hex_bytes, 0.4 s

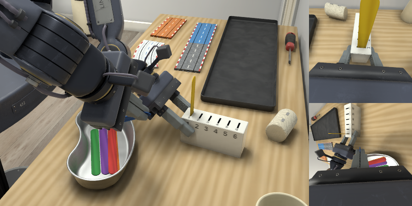R -25 345 506, 44 75 50, -21 62 -75, 0. L 79 453 621, 75 56 -35, -42 0 -91, 44. Camera 494, 0 54 84, 100 0 0

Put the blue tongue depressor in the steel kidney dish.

6D28C680E776804BAEFF3800800800800800800B1B
